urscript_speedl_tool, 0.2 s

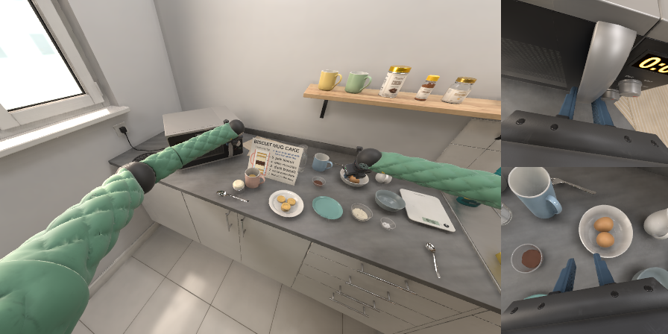R 520 580 656, 17 86 49, 98 -20 0, 34. L -132 544 930, -27 77 58, 91 0 42, 27. Base. Head -1 38. Camera 1592, 0 62 78, 100 0 0

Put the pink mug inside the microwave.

speedl(in_tool([0.034, -0.230, -0.043, 0.14, 0.02, -0.62]), a=5) # right
rq_move(170) # right
speedl(in_tool([-0.002, 0.003, 0.001, 0.02, -0.01, 0.02]), a=5) # left
rq_move(255) # left
set_base([0.000, 0.000, 0.00])
set_head([0.00, 0.00])
